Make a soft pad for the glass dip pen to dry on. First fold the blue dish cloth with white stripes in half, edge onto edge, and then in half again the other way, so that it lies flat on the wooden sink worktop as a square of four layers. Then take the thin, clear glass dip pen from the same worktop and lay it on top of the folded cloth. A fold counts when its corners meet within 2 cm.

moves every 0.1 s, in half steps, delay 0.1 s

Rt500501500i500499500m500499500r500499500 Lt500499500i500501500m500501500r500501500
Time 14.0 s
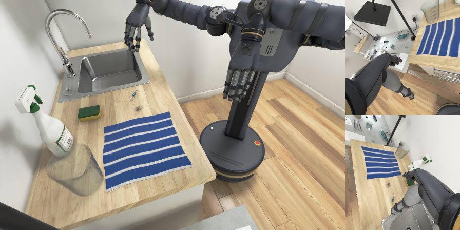C544 R469571426500600500453500412096t515488623i521606624m504606625r487607622l472604602e484560518 L546585364500600500547500588096t515512623i521394624m504394625r487393622l472396602e629544347

R500510483500506500500t500509501i500491501m500491500r500491500l500493504 L496502490500506500500t500491501i500509501m500509500r500509500l500507504
R498528456500514500500t500511501i500487501m500488500r500488500l500491505 L490506473500514500500t500489501i500513501m500512500r500512500l500509505
R497544432500520500500t500515501i500486501m500488500r500488500l501491504 L486512458500520500500t500485501i500514501m500512500r500512500l501509504
R496552419500522500500t500513500i500488500m500488500r500488500l501490504 L481516451500522500500t500487500i500512500m500512500r500512500l501510504
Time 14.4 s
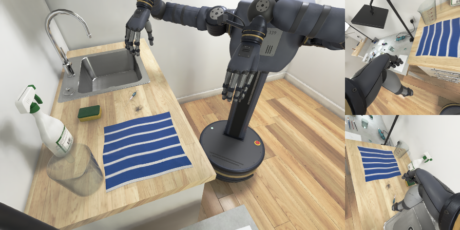C544 R469575420500600500447500415083t515497624i521594625m504596625r487597622l472597606e481564513 L545585360500600500553500585083t515503624i521406625m504404625r488403622l472403606e630545346

R497554415500524500500t500512500i500490500m500488500r500488500l500492503 L480516449500524500500t500488500i500510500m500512500r500512500l500508503
R497554415500526500500t500506500i500498500m500498500r500493500l500493502 L481514451500526500500t500494500i500503500m500502500r500507500l500507502
R498552417501526501500t501520498i500490499m500494499r500496500l500495500 L484512453500526503500t501480498i500510499m500506499r500505500l500505500
R500552418500526503500t500504500i500498500m500499500r500498500 L483512452500524503500t500496500i500502500m500501500r500502500
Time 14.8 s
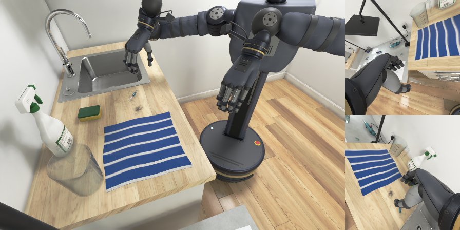C544 R468588401501600500432501427060t515510624i521585626m504587625r488585622l472587610e473582488 L540589349501600500568499573060t515489624i521416626m504413625r488415622l472413610e634551343

R498554417499526501500t501515498i500491499m500493499 L481514451500524500500t501485498i500509499m500507499e508518494
R496554417500524500500t499491500i500503500m500499500 L480514452500526500500t499509500i500497500m500501500e504516496
R496554417500524500500m500499500 L480514452499526501500
R497554418499526501500t499490501 L483512452499524501500t499510501
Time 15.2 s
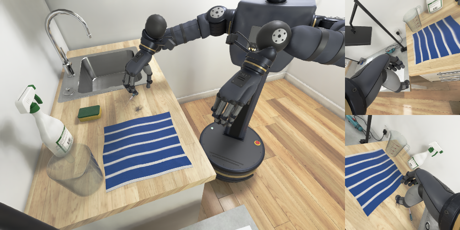C544 R467599382501600500419501441047t515518624i521579625m504582625r488583622l472585609e474590468 L536592338500600500581500559047t515482624i521421625m504418625r488417622l472415609e635555342

R497554418499526501500 L483514452500524500500
R497552418499526501500 L483514452500526500500
R497554418500526500500 L481514453500526500500
R497556418500526500500e534508424 L481514453499526501500
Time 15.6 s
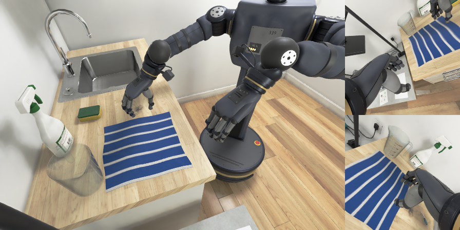C544 R467612364501600500409500459055t514512624i521582625m504582625r488583622l472585609e479596450 L532595327501600500591499542056t515488624i521418625m504417625r488417622l472415609e633561342

R497558429499522501500 L484514459499524501500
R497560446499516501500 L489514469500516500500
R497558469 L493514482500508500500
R499554490499502501500 L497512494
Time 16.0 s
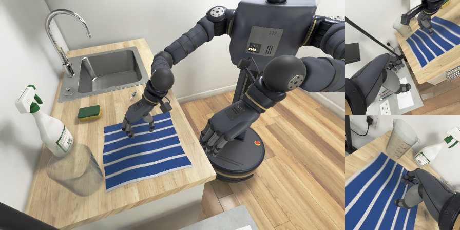C544 R466625349500600500404500473055t514512624i521582625m504582625r488583622l472585609e486598435 L529599319500600501596500528056t515488624i521418625m504417625r488417622l472415609e629565343

R499538501 L499508501
R500516503
hold
hold
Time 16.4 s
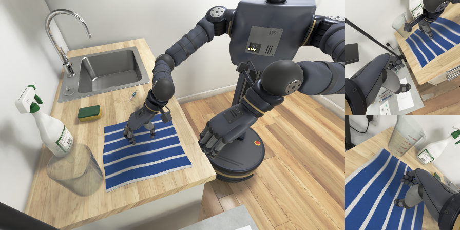C544 R466631349500600500404500473055t514512624i521582625m504582625r488583622l472585609e488602435 L528600319500600500596500527056t515488624i521418625m504417625r488417622l472415609e628566343

R500502500 L501500499
R497518500
R496534499
R496536499
R499528499
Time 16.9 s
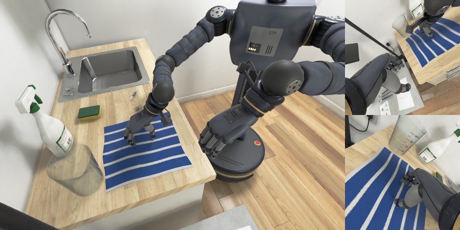C544 R466635349500600500404500473055t514512624i521582625m504582625r488583622l472585609e488603436 L528600319500600500596500527056t515488624i521418625m504417625r488417622l472415609e628566343

R500520500
R501516501t501500500
R501518501
hold
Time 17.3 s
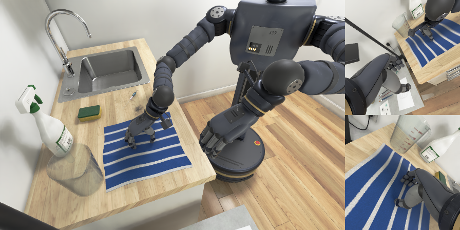C544 R465639349500600499404499473055t514512624i521582625m504582625r488583622l472585609e489605436 L529600319500600500596500527056t515488624i521418625m504417625r488417622l472415609e628566343

Rm500500501
Rt502499500
R503516503
R510510513t502499501
R517504525
